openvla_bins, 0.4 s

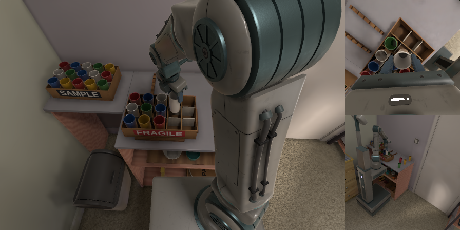R 11 -78 680, 15 45 88, 68 60 -42, 49. Base. Head 0 54. Camera 685, 0 -58 -81

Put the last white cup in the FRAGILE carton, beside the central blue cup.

129 152 160 128 128 128 99 128 128 128 128 128
